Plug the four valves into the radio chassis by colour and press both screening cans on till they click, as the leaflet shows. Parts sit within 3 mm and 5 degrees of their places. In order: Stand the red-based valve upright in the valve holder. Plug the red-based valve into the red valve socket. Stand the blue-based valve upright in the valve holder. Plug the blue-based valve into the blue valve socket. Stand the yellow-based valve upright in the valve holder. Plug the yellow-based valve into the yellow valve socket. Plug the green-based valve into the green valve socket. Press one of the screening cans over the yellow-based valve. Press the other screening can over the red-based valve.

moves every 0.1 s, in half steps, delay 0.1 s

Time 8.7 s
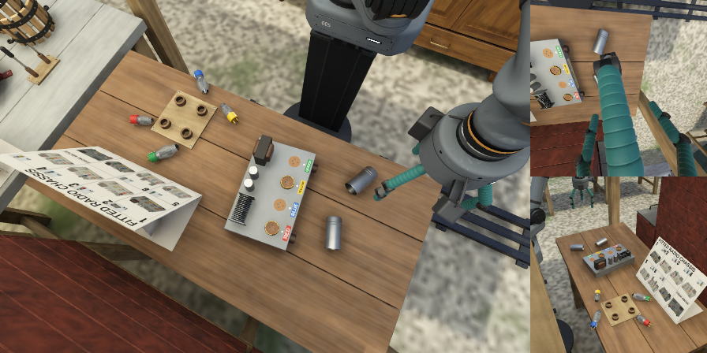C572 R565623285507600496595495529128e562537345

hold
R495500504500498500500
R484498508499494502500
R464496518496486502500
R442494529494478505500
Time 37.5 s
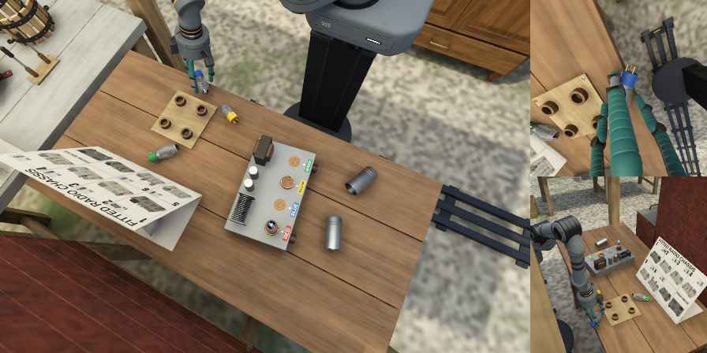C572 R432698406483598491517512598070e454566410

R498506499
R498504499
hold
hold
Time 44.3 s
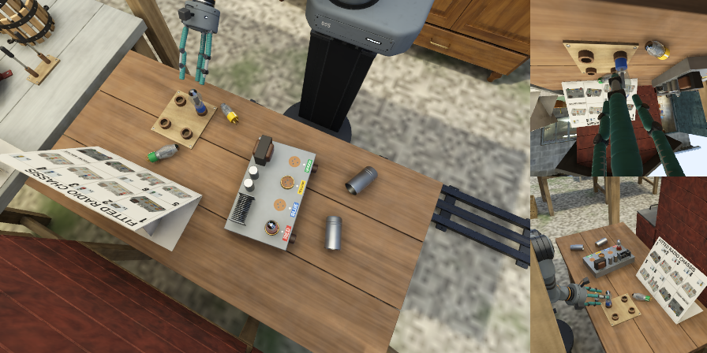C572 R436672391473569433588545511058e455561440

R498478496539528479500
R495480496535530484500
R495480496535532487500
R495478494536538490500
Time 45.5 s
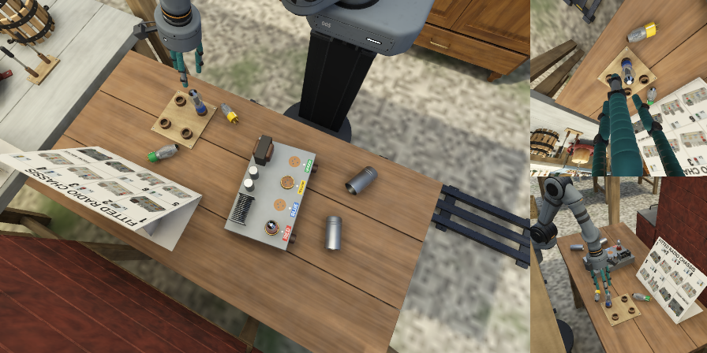C572 R435658381482598504575517436058e483538387

R497524475490560477500
R498532483490548480500
R499534489491534486500
R502528494493520492500
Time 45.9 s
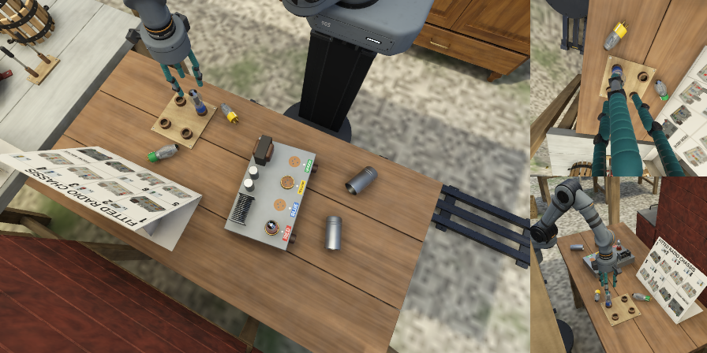C572 R435665377499600501548502412058e473545385

R500516500497508498500
R499506502
R500502500
R500502500
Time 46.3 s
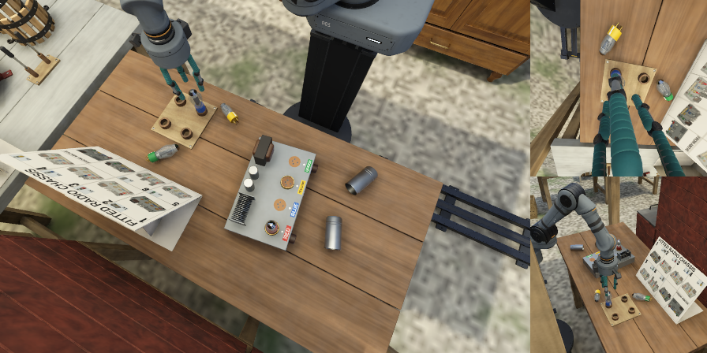C572 R435667377500600500544500410058e471546385

hold
hold
hold
R500508500
R502520501
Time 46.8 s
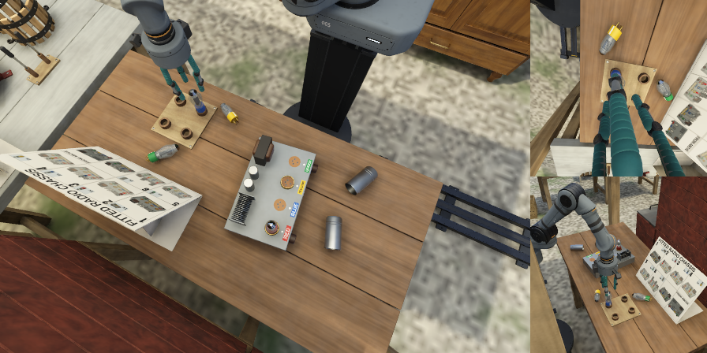C572 R435668377500600500545500410058e471547385

R502536501500502500500
R502550501
R502556501
R500552500500500503500
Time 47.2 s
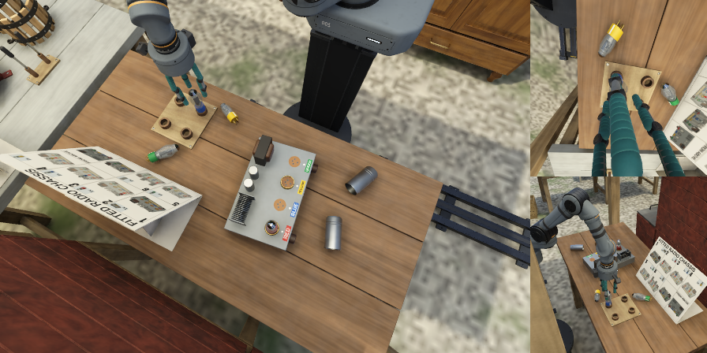C572 R435678377500600500544500410058e465553384

R500536500
R500518500500500500471
R500508500
R499504502
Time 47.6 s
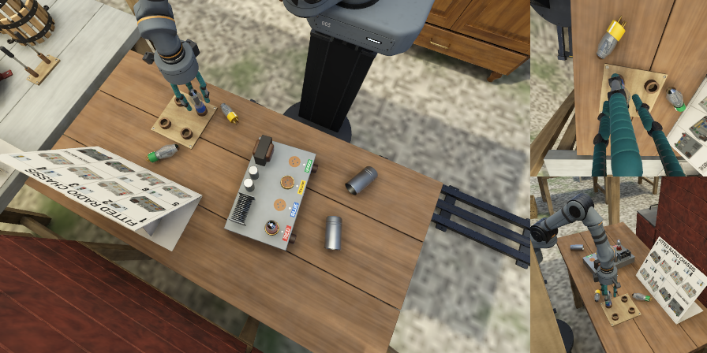C572 R435683377500600500544501410056e463556383

hold
R500500500
hold
hold
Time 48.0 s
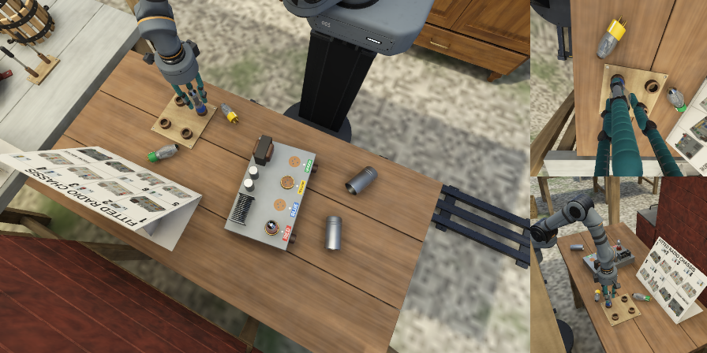C572 R435683378499600500544501410040e462557383

hold
hold
R500494500
R500486500
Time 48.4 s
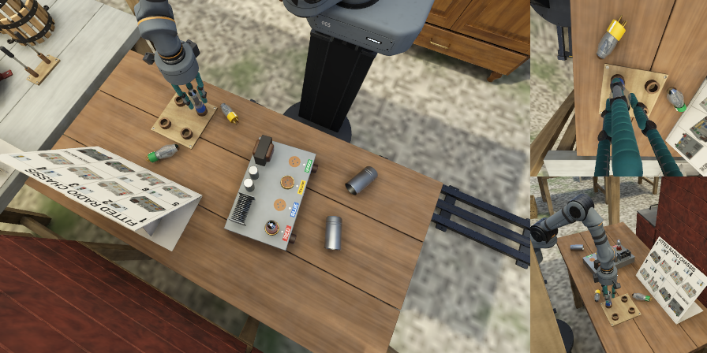C572 R435683377499600500544501410039e462557383

R500472500
R502458497499496502500
R507444490499484504500
R515438481500470507500
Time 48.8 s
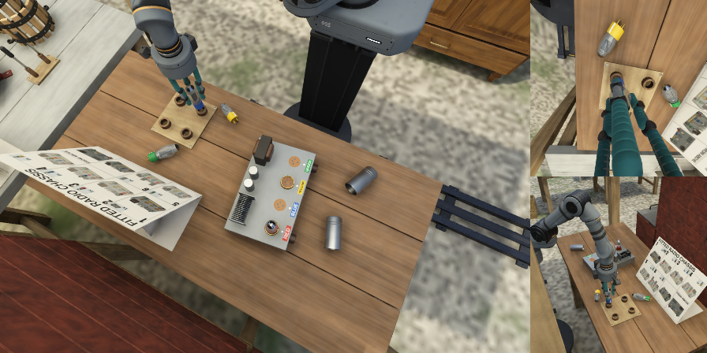C572 R435676377498600500546501411039e466552383

R527438465500454510500
R539442449499438512500
R549450437500426513500
R556460427502422514500
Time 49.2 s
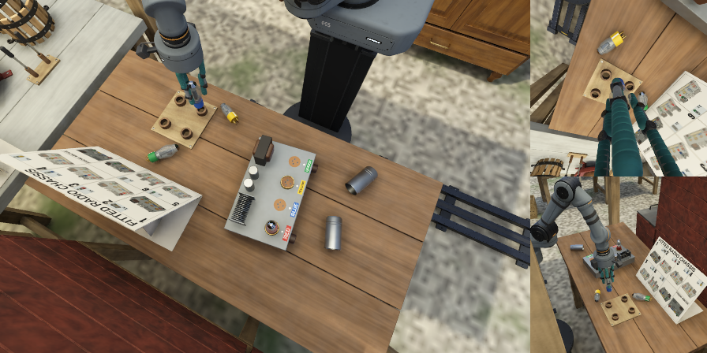C572 R443661366488599496581507442039e483539380

R559470419502418514500
R563476415501418511500
R565480416503420510500
R565484416503420510500e542490484
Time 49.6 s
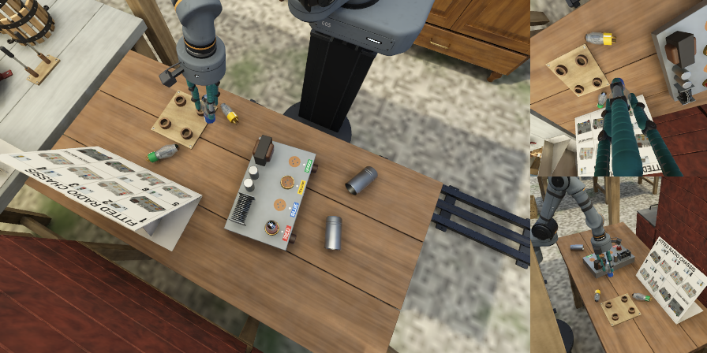C572 R457655348483598489598518500039e498534375

R565488416505422509500e535494481
R565490419507422508500e531498476
R565492416507422508500
R565496416508422506500
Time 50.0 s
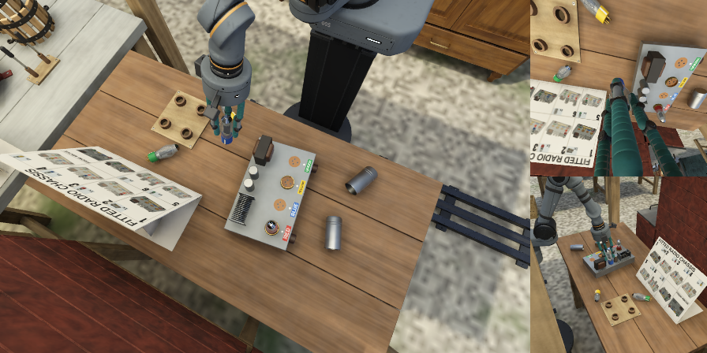C572 R471653330483597484580523556039e506533369

R567500413509422505500
R569502414512420504500
R567506416513420503500
R566510417516422499500
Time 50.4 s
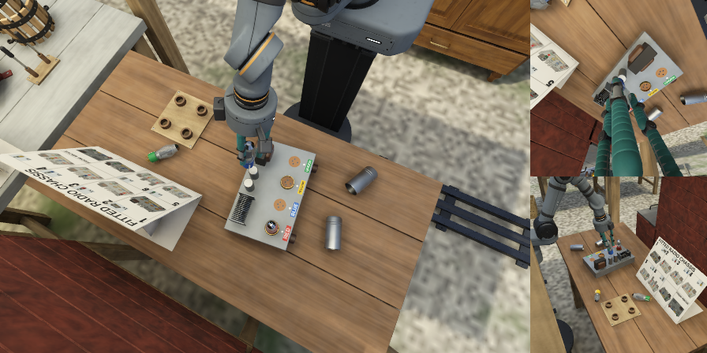C572 R486653312489598486533517593039e510536358

R564518420517422498500
R559528427515424497500
R550538438514432495500
R539546452512442494500
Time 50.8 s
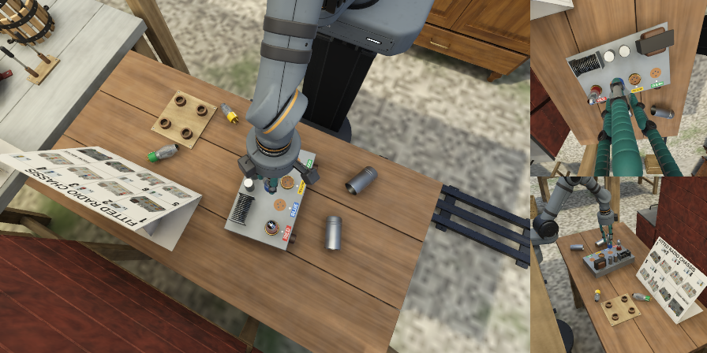C572 R498658297497600494484505599039e513543346

R524548468508460496500
R513542483504476498500
R503530492501488498500
R500516497
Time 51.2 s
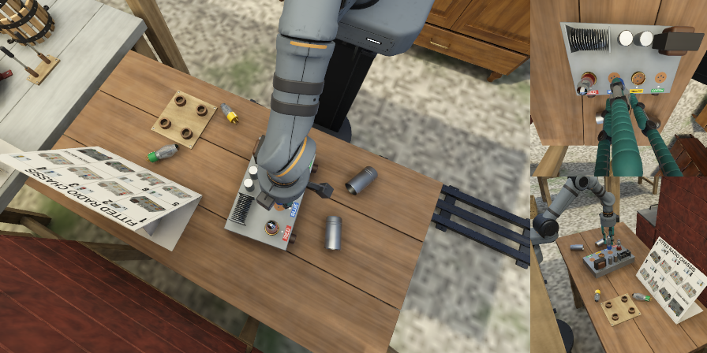C572 R503668291500600500458500591039e514553334

R499506502
R499502502
hold
hold
hold
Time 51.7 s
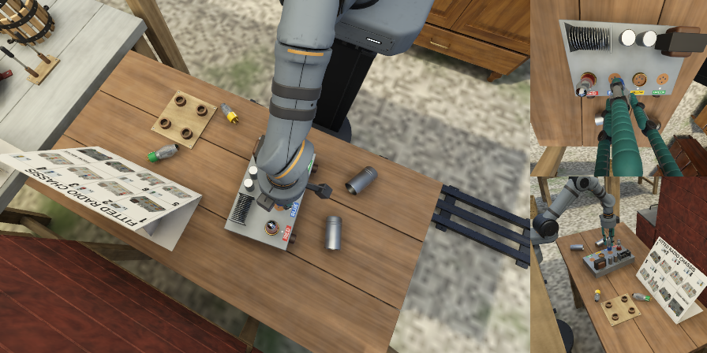C572 R503670291500600500458500591039e514555333

R498502499
R500506497
R499512494500500497500
R498516493498500496500
R496514495
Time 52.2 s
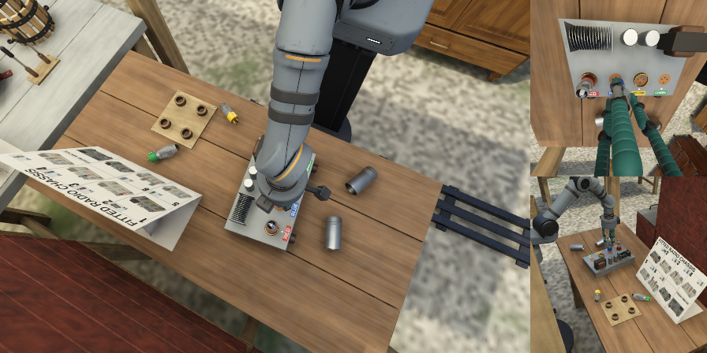C572 R503671290501600500458501591039e513556332

R497512498
R500512500
R500512500
R500510500
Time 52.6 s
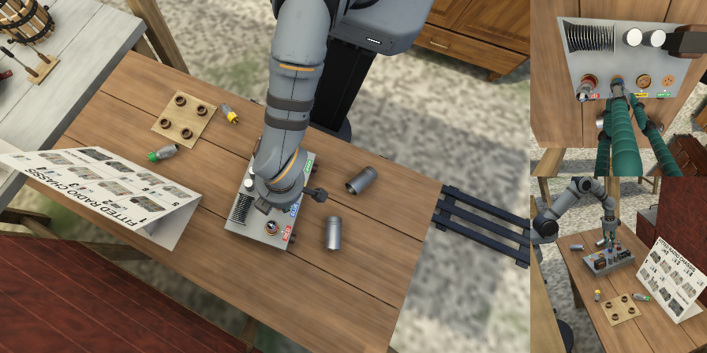C572 R502674290502600499458502591039e512558331

R500508500
R500508500
hold
hold
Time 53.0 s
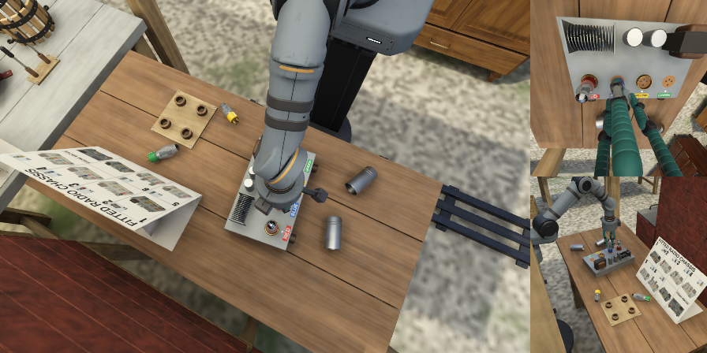C572 R502675290502600499458502591039e512559330

hold
R500508500
R500516500
R500524500
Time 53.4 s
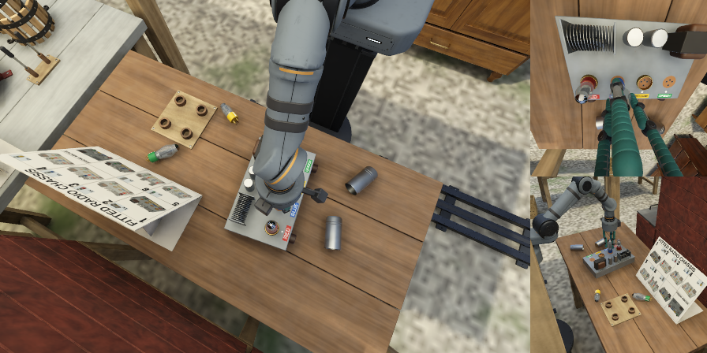C572 R502676290502600499458502591039e512559330

R500530500
R500530500
hold
R500524500
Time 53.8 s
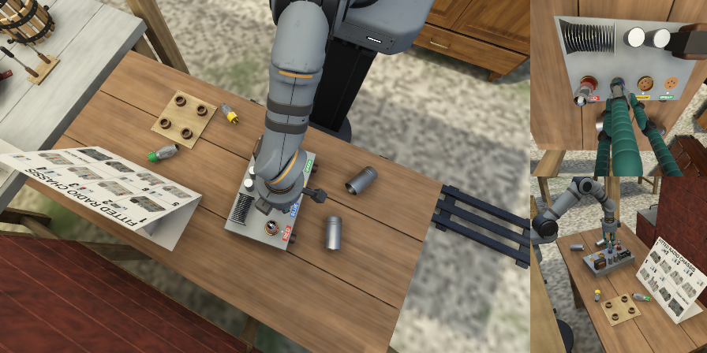C572 R502677290502600498458502591039e512560329

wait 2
R500518500
R500510500
R500504500
R500498500
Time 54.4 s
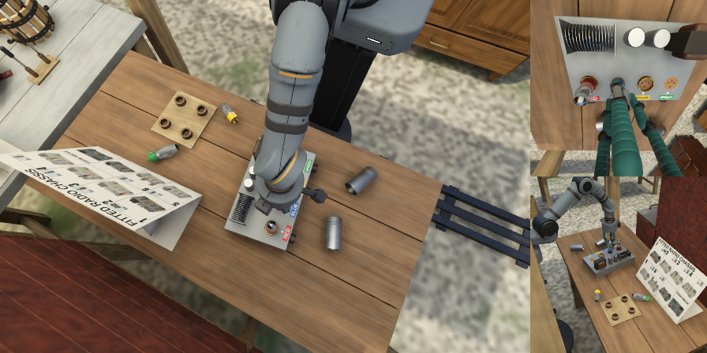C572 R502677290502600499458502591039e512560330

hold
hold
R502498501
hold
R502498501500498500515
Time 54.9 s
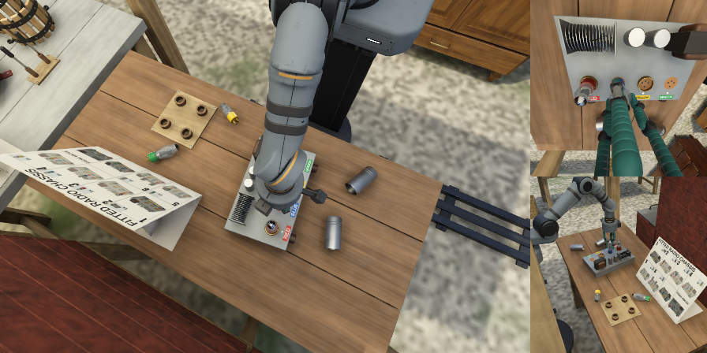C572 R502677290502600499458502591039e512560330

hold
R500498500501500498500
hold
hold
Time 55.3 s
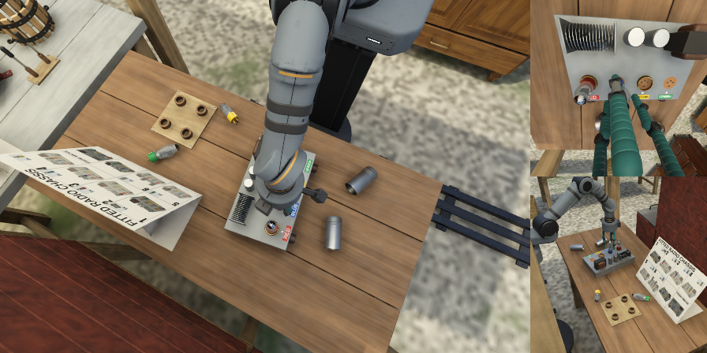C572 R502676290502600499458502591055e512560330

hold
hold
hold
hold
R500490500
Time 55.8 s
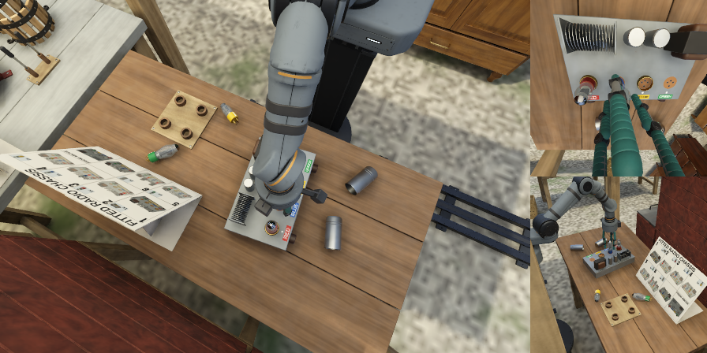C572 R502677290503600499458502591055e512560330

R500478500
R502460501
R500444503499500502500
R496434512498496503500
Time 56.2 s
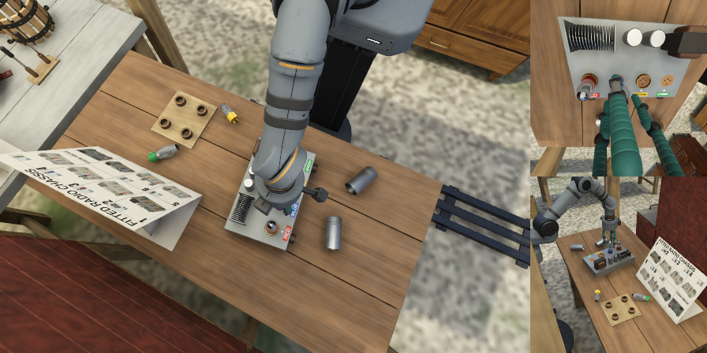C572 R502670290502600499458502591055e513554333

R489432524496490502500
R479444547492482504500
R473460568488474506508
R465480584486470509500
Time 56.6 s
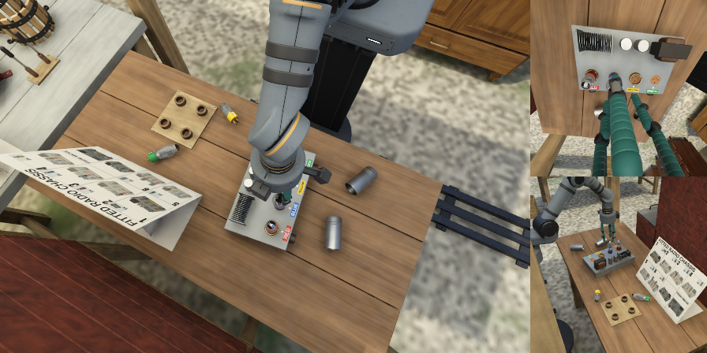C572 R499657297499600493448505586055e512543348

R463494595487468510500
R461506596488468509500
R461512596492468507500
R461516596496472505500
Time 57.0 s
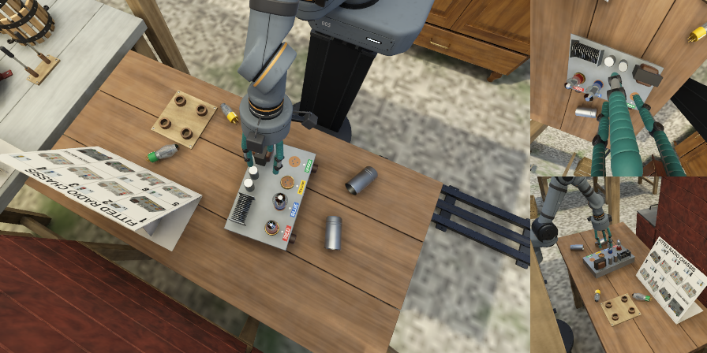C572 R492656315495598483431509572063e508536362

R461518596498474506500
R461524596502476507500
R460526598506478505500
R459528597508482503500
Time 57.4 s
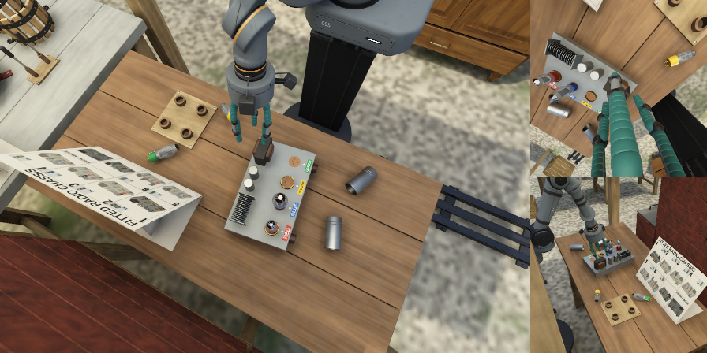C572 R482660338493598480416505555063e498536379

R459532597506484505500
R461534594508486506500
R462538592508490506500
R462546582507490508500
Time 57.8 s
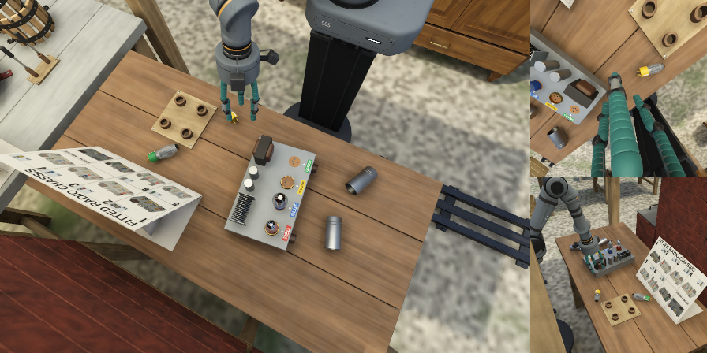C572 R473667359491598484410499544063e490540389

R463552578503490510500
R465560569500490513500e471552531
R467566556499490514500
R476560532499490512500
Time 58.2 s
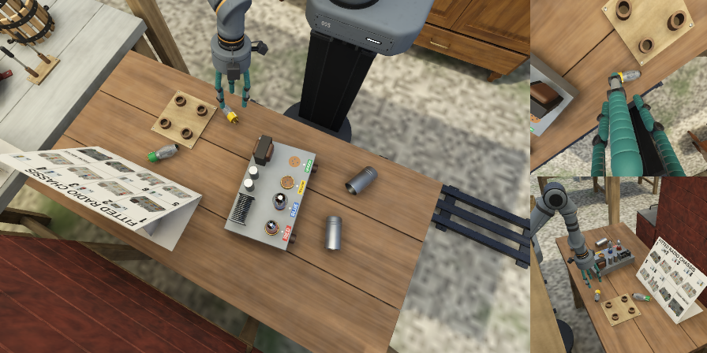C572 R465680375484598485408491537063e483551395

R483552512500494507500
R489536504501498506500
R495518504
hold
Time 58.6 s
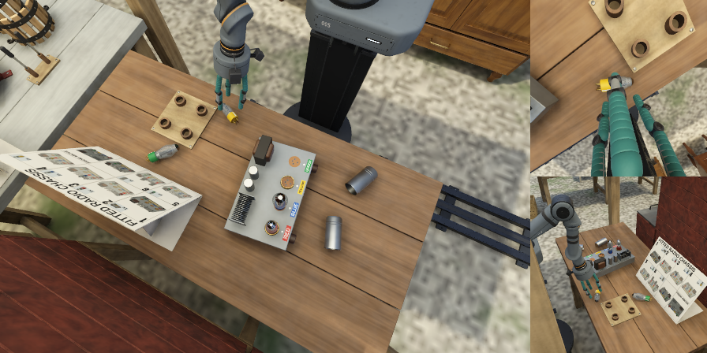C572 R462690378480597484407486533063e479559392

R500502500500500500500
hold
hold
hold
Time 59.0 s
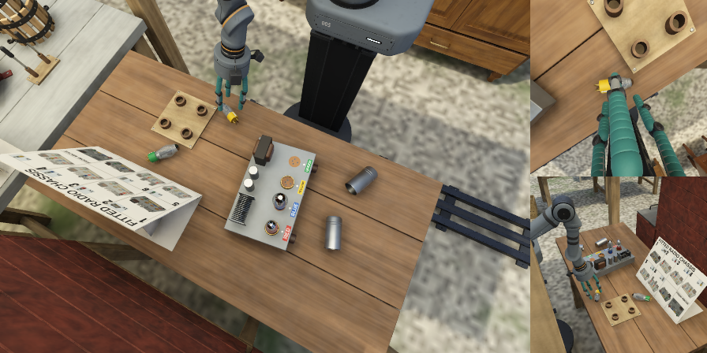C572 R461690378480597484407486533063e479560392

R498508499
R498520496500502500500
R495532494
R494538495
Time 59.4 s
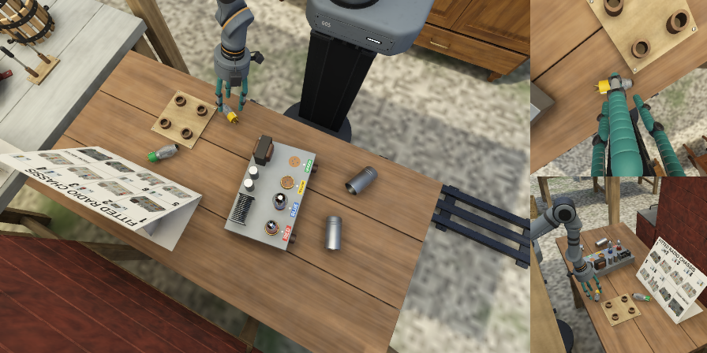C572 R461692378479597484407486534063e478562391

R495532496
R497518498500500500470
R497508498
R498504499
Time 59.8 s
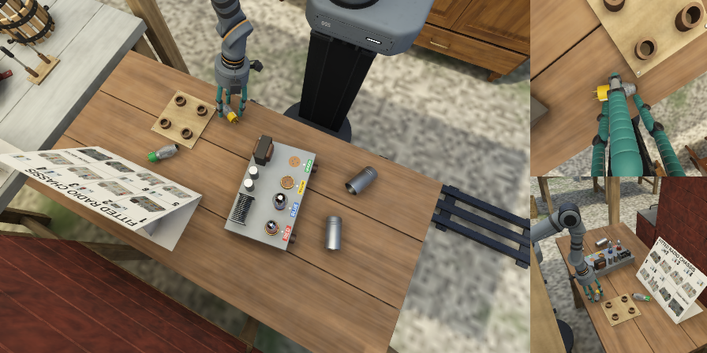C572 R460699377479597484407486534060e476568388

hold
R500502500
hold
hold
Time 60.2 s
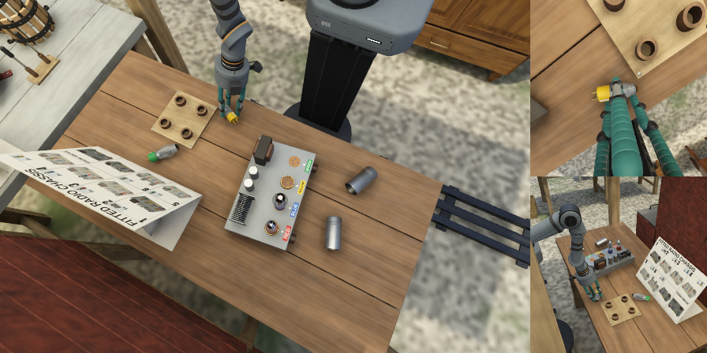C572 R460699377479597484407486534044e476569388

hold
hold
R500494500
R500484500
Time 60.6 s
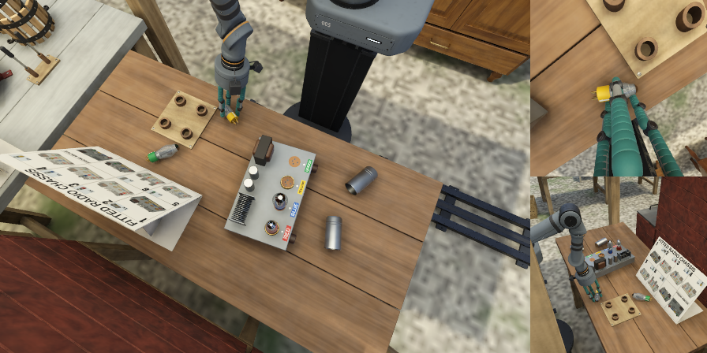C572 R460699377479597484407486534043e476569388

R500472500502500501500
R500466500503502502500
R496466499505504509500
R494468501511504516500
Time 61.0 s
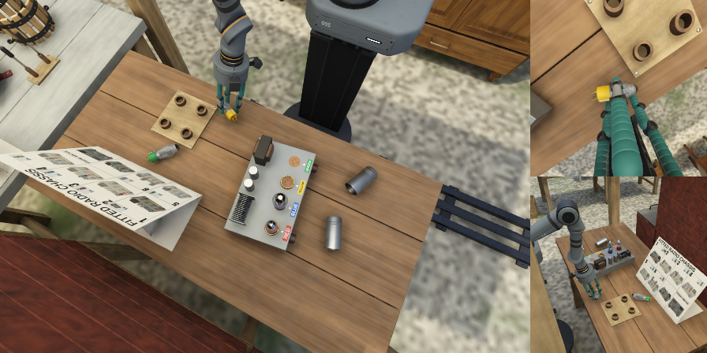C572 R460693377478596486408484535043e479562388

R492472501516506522500e542484449
R486476502521508529500e547496435
R483478502524506534500e555510421
R480478503526504538500e559524414
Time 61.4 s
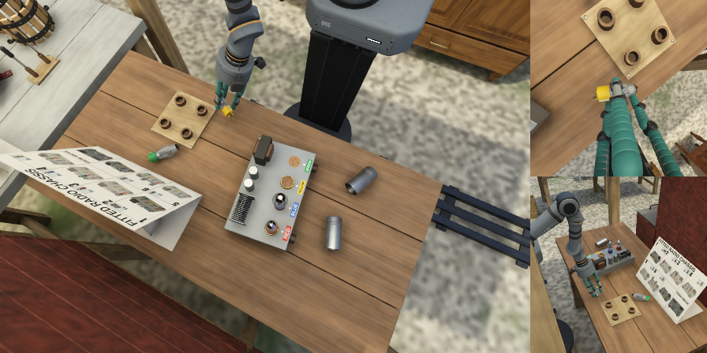C572 R457687377462592498414465536043e488560376

R475478503531500542500e560538402
R474476505536498545500e563554392
R472476501539494548500e567572393
R470476500542488547500e562586399
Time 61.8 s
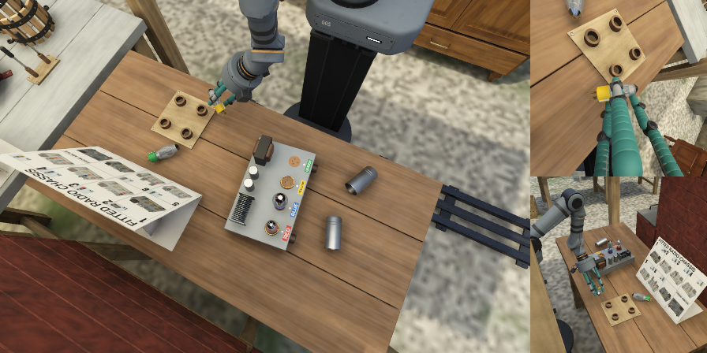C572 R452682378436575517429434524043e500570356

R467476500543484546500
R466478499546480545500
R464480498549478545500
R462484496550478543500
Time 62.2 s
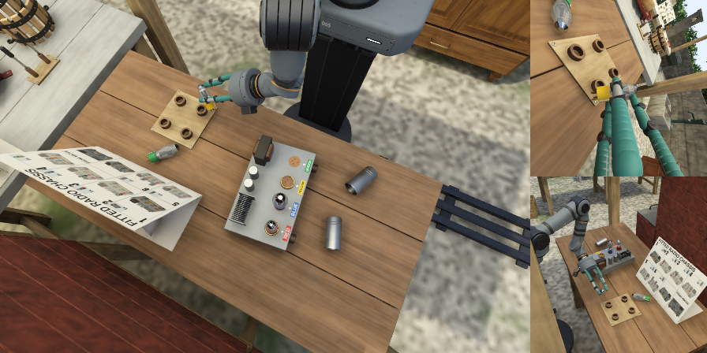C572 R446678378416547527450414495043e508586343

R465494496549480538500
R470504497546482533500
R478516499535486527500
R486524499525488519500
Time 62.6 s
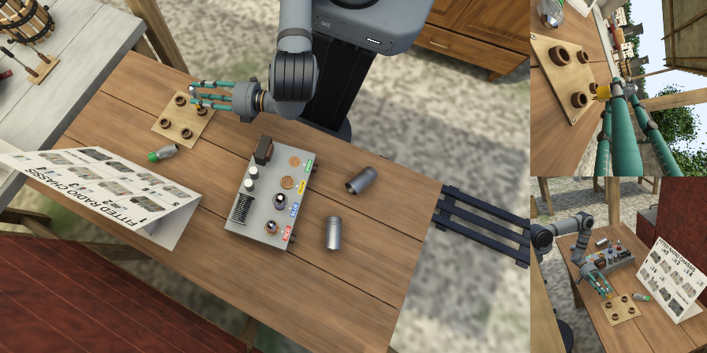C572 R438677378404509525481413455043e509618338

R493520500515492509500
R498516499
R500510500
hold
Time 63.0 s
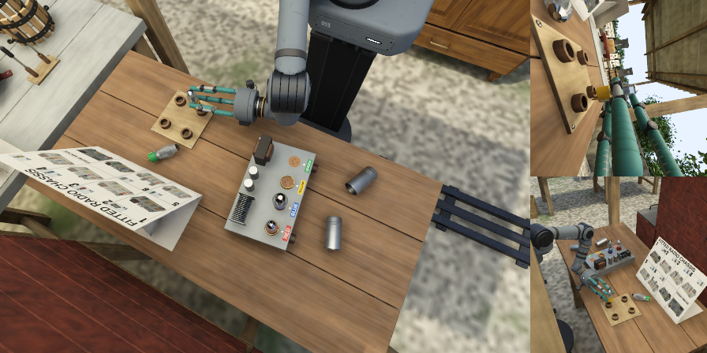C572 R437681378402500521489417446043e508625340

hold
R500500500
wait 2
R502502501
R502506504
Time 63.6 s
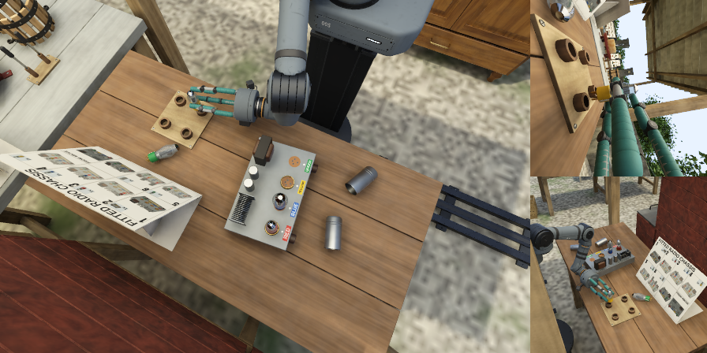C572 R437681378402500521488417446043e508625340

R504510508501500498500
R504514508
R504514505501500498500
R500514503
